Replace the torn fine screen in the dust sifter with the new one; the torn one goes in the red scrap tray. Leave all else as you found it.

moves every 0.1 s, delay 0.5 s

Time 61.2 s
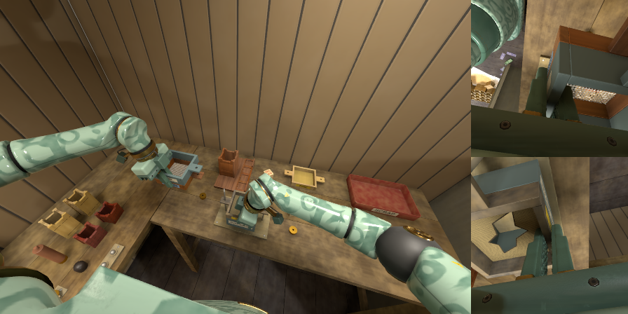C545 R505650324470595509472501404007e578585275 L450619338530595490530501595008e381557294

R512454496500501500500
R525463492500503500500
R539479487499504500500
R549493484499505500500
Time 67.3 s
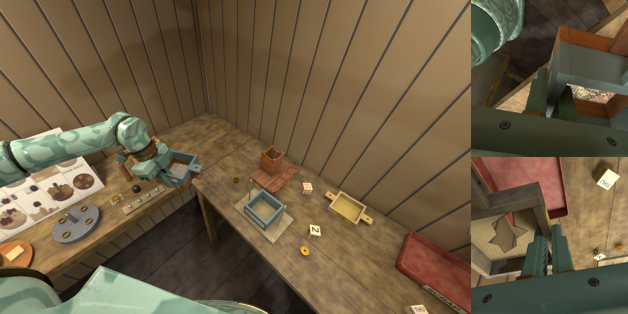C545 R661620274479595523427501431007e636544203 L450619338530595490530501595008e381557294

R500539500
R500528500
R500517500
R500508500
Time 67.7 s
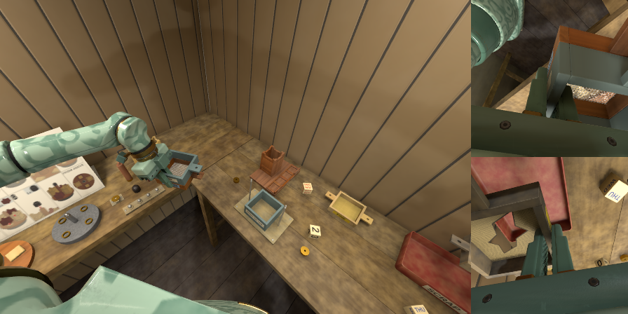C545 R660635274479595523427500431007e636551208 L450619338530595490530501595008e381557294

hold
hold
hold
R500505499
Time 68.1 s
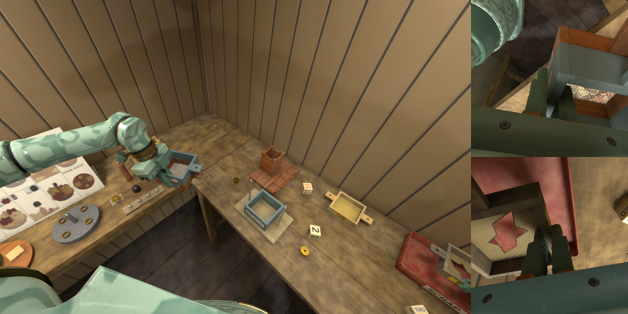C545 R660652274479595523427501431007e634561214 L450619338530595490530501595008e381556294

R500511499
R500518500
R500521500
R500519500
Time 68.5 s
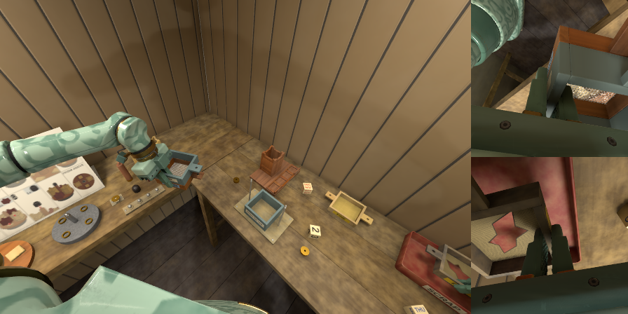C545 R660654275479595523427501432007e633562215 L450619338530595490530501595008e381557294

R500514499
R500510499
R500507499
R500503500
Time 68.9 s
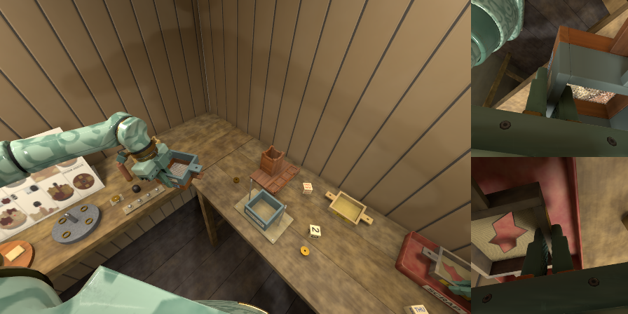C545 R660660274479595523427501431007e632566217 L450619338530595490530501595008e381557294

hold
hold
R500500500
hold
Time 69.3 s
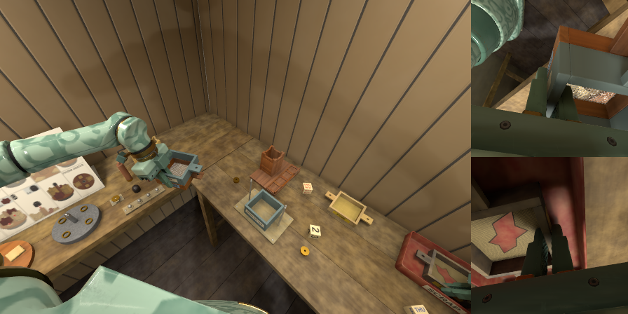C545 R660666274479595524427501432007e630571221 L450619338530595490530501595008e381557294

hold
hold
R500500499500500500511
hold
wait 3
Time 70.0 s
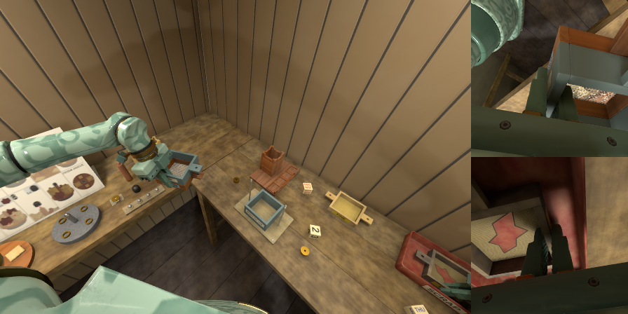C545 R661667274479595524427501432007e630571221 L450619338530595490530501595008e381557294

hold
R500497500
R500489500
R500478500
R500465500
R495459506500500500506
R483464519
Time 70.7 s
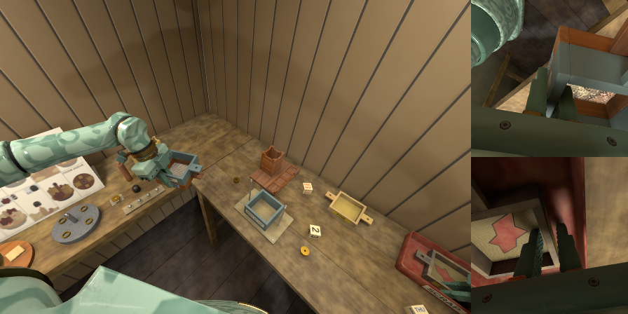C545 R661667274479595523427501432018e630571221 L450619338530595490530501595008e381557294

R471474532500499501503
R465486539
R463495542500500500503
R463498542
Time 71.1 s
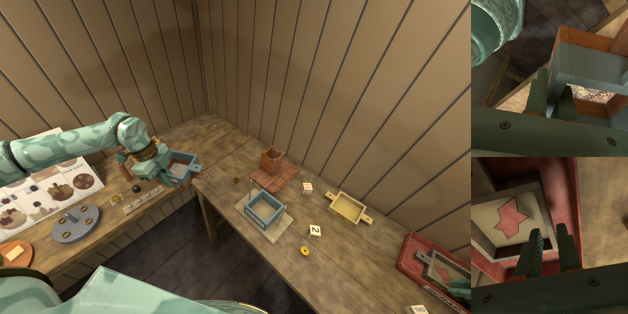C545 R660658274479595523427501432018e633564216 L450619338530595490530501595008e381557294

R463499541500500500504
R463500541
R462500542501499500503
R462499542
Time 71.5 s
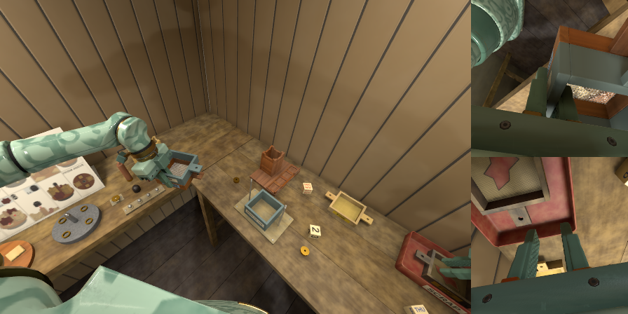C545 R650646286479595523428501431027e634559216 L450619338530595490530501595008e381557294

R463500541
R467502537
R473504530500500500503
R482507520
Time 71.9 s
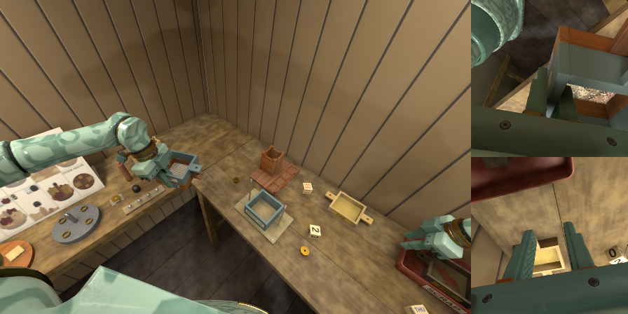C545 R634646305479595523427501431034e632564228 L450619338530595490530501595008e381557294

R490508510
R497505503
hold
hold
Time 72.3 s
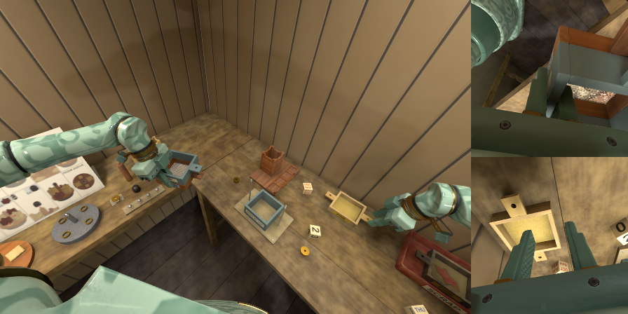C545 R618646323479595523428501431037e626569242 L450619338530595490530501595008e381557294

hold
R495503504500500500495
R490509509500500501487
R486518513
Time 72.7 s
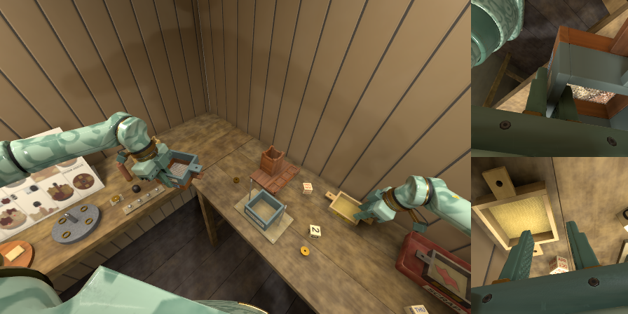C545 R613649329479595523428501431040e622571248 L450619338530595490530501595008e381557294

R486526513500499500500
R490530509500499500500
R495528504
R499522500
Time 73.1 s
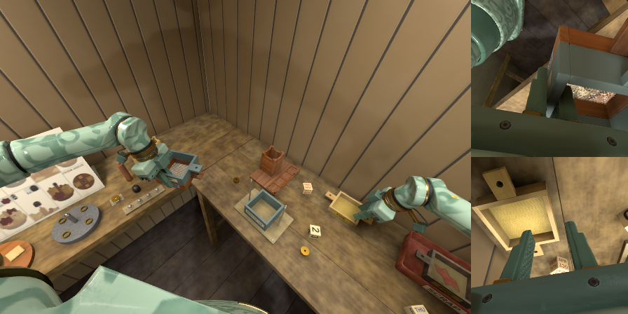C545 R612649329479595523428501431035e621572249 L450619338530595490530501595008e381557294

R500514499
R500506500
R500502500
hold
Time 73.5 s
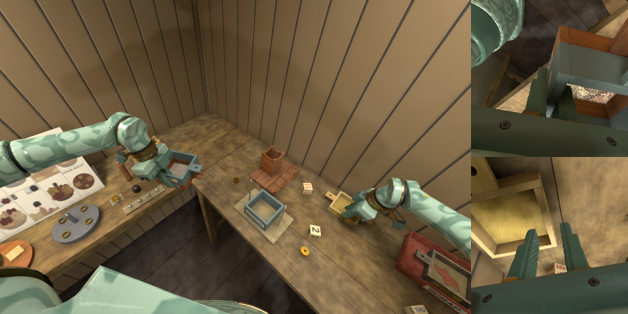C545 R607660334478595522429500430027e613577256 L450619338530595490530501595008e381557294

hold
R500499499500500500473
hold
hold
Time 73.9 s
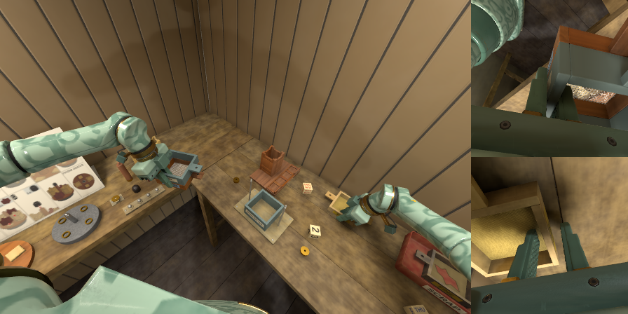C545 R607667335478595523429500430027e608581259 L450619338530595490530501595008e381557294

hold
hold
hold
R500492500
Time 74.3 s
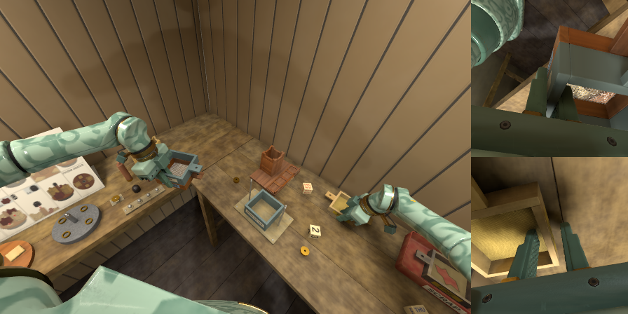C545 R607667335478595523429500430022e608581259 L450619338530595490530501595008e381557294

R500482501
R500470501500499500500
R500460500500498500500
R500453499500496500500
R499449499500495500500
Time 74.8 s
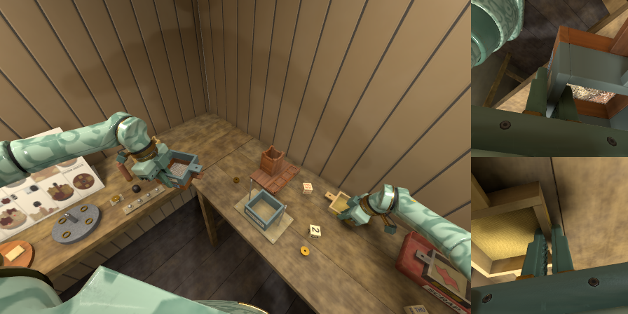C545 R607667335478595523429500430007e608581259 L450619338530595490530501595008e381557294

R498447499500494500500
R495447499500494500500
R484453498499493501500
R471461497499492501500
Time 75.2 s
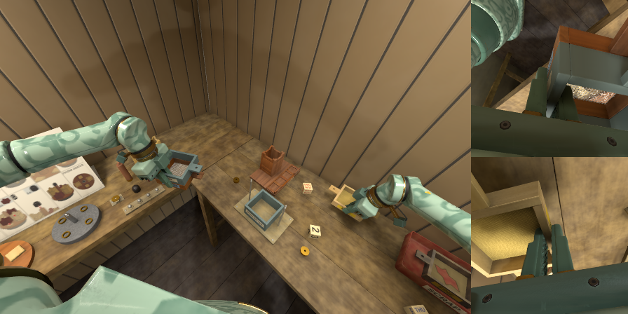C545 R607652335478595522430501429007e615575256 L450619338530595490530501595008e381557294

R459475496500493500500
R450488495500494500500
R447496495500494500500
R447498495500494500500
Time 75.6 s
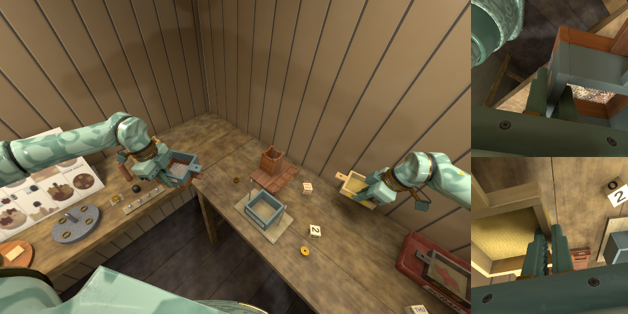C545 R605630334477595521436501423007e623564252 L450619338530595490530501595008e381557294

R447499494500494501500e489502515
R447499494500494501500
R447499494500494500500
R447499494500495500500
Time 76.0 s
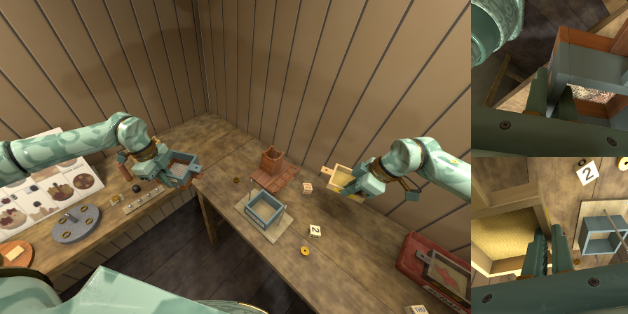C545 R587621333475595518444501417007e623560254 L450619338530595490530501595008e381557294

R448499494501495500500
R448499494501494500500
R448499494500494501500
R447499494500494501500
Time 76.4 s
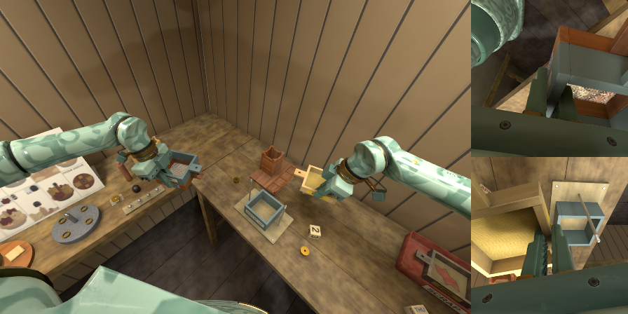C545 R564621330473595515452500412007e618562260 L450619338530595490530501595008e381557294

R447500495501495500500
R449499495501495500500
R454499495500495501500
R460499495500496501500
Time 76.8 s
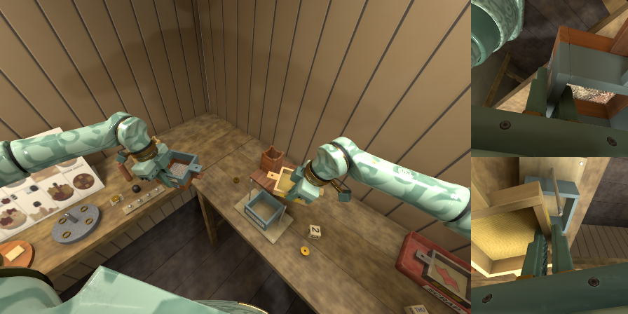C545 R541621328472595513460501409007e609564269 L450619338530595490530501595008e381557294

R470499496501497500500
R480499497501498500500
R491499498
R498499499
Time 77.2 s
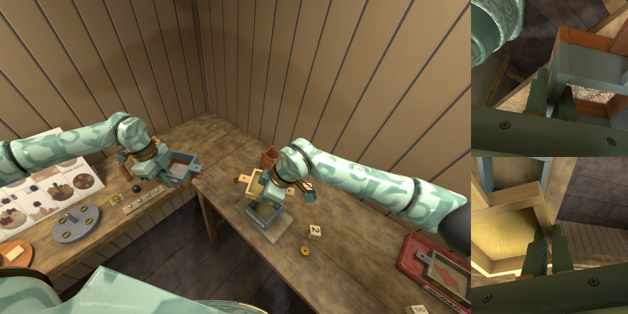C545 R518621326471595511467501406007e596567278 L450619338530595490530501595008e381557294

hold
hold
B500501499
B500504492
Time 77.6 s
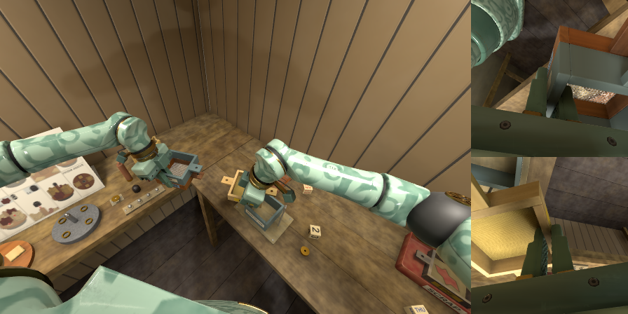C545 R507621325471595510471501404007e586568283 L450619338530595490530501595008e381557294

B500512479
B501521465
B501528452
B502534441
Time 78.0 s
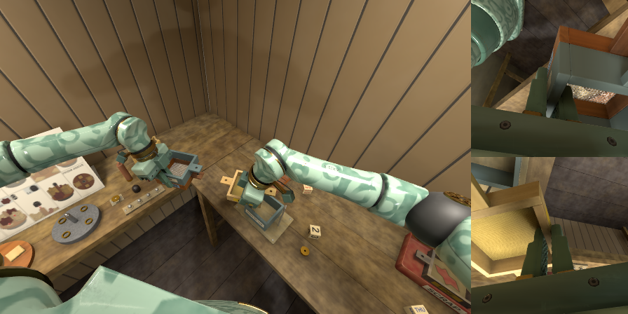C545 R506621325470595510471501404007e585568283 L450619338530595490530501595008e381557294

B502538433
B503541428
R500500500 B503542427
B503540430
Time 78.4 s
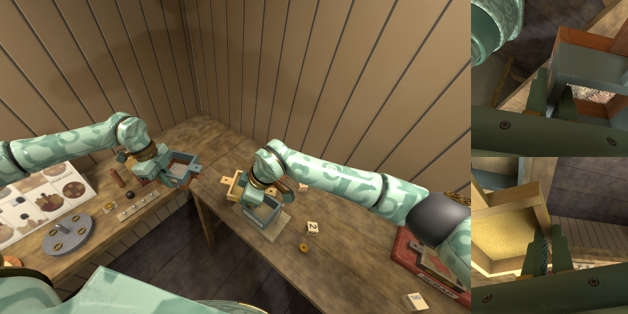C545 R506621325470595510471501404007e585568284 L450619338530595490530501595008e381557292

B502537436
B502532444
B501526455
B501518468
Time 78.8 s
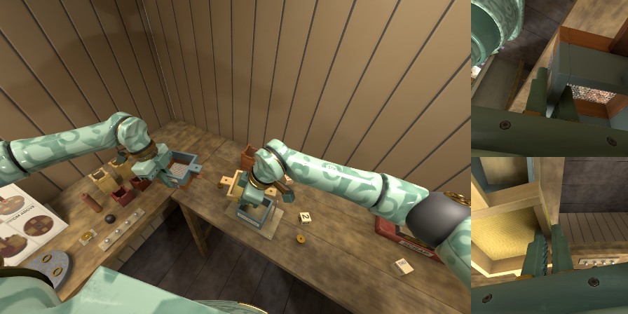C545 R507621325470595510471501404007e586568285 L450619338530595490530501595008e381557290

B500510482
hold
hold
hold
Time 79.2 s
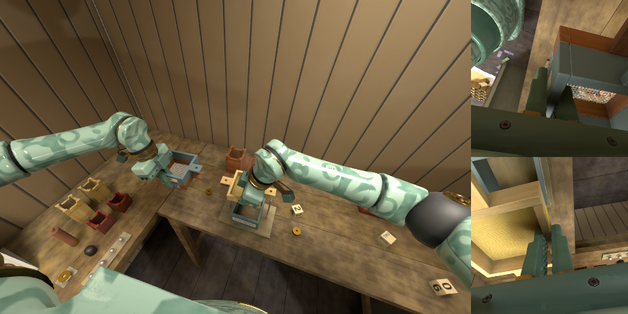C545 R507621325470595510471501404007e586568284 L450619338530595490530501595008e382557292

hold
hold
R500507500
R500515500
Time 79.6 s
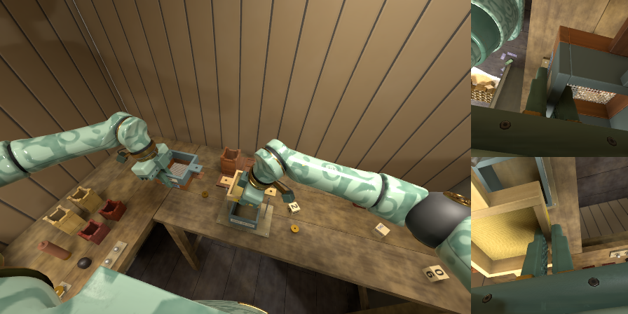C545 R507621325470595510471501404007e586568283 L450619338530595490530501595008e381557294

R499517500
R499515500
R499509500
hold
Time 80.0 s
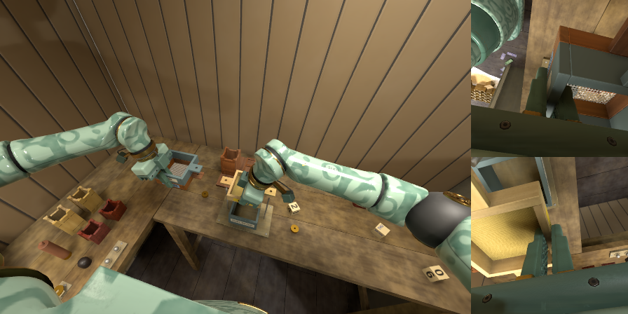C545 R507622325470595510471501404007e586568283 L450619338530595490530501595008e381557294

hold
hold
R501500499
R502502498500499500500
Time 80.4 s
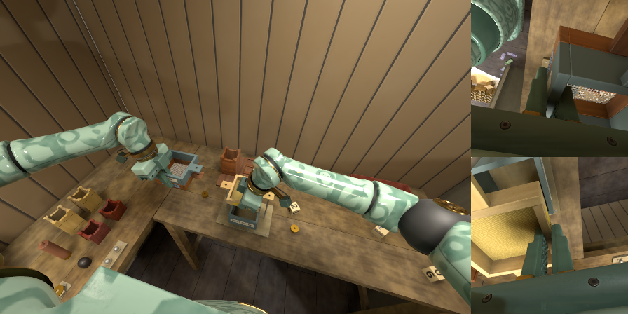C545 R506629325470595510471501404007e584571282 L450619338530595490530501595008e381557294

R502503498
R501504499
R500504500
R500504500
R500505499
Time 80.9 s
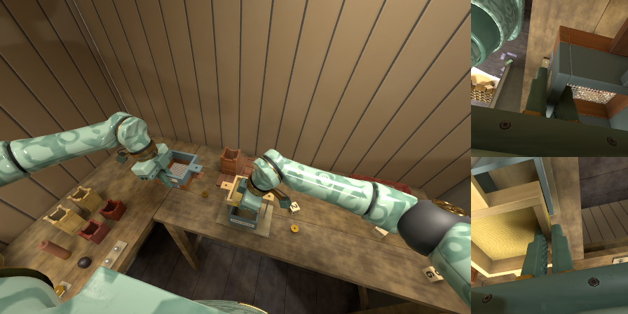C545 R506629325470595510471501404007e584572281 L450619338530595490530501595008e381557294

R500505499
R500504499
R500504499
R500505499
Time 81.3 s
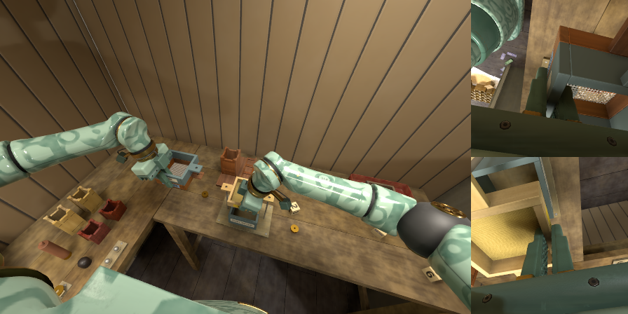C545 R507631325470595510472501404007e584573281 L450619338530595490530501595008e381557294

R500505499
R500503499
hold
hold
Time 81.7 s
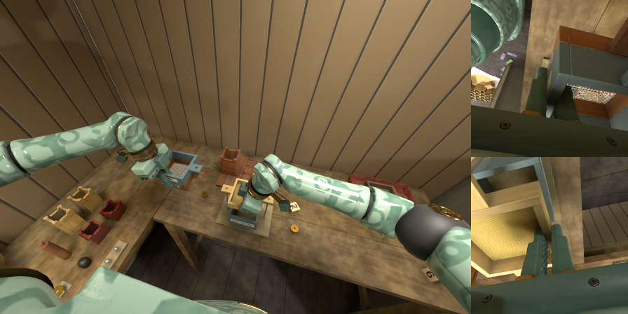C545 R507633325470595510472501404007e584574280 L450619338530595490530501595008e381557294

R500506499
R500513499
R500521499
R500525499
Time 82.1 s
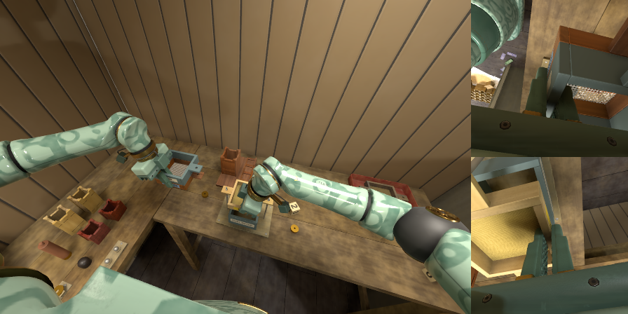C545 R507635325470595510471501404007e583575280 L450619338530595490530501595008e381557294

R500522499
R500517499
R500513499
R501509498
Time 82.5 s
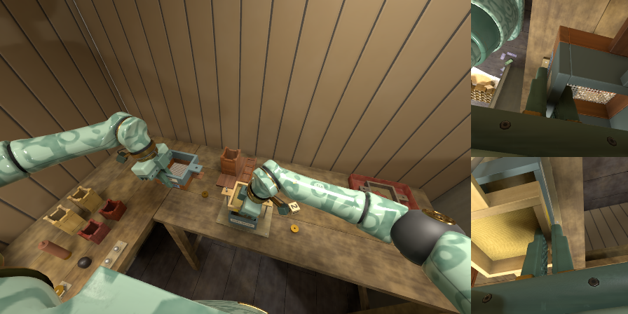C545 R506641325470595510471501404007e582578279 L450619338530595490530501595008e381557294

hold
hold
R500499499
hold
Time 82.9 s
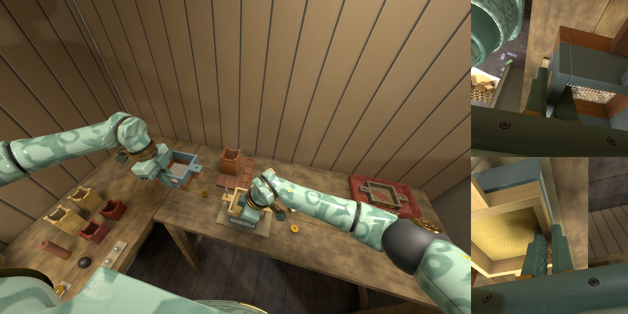C545 R506648325470595510471501404007e580581277 L450619338530595490530501595008e381557294

hold
hold
R500500499500500500521
hold
R500499500
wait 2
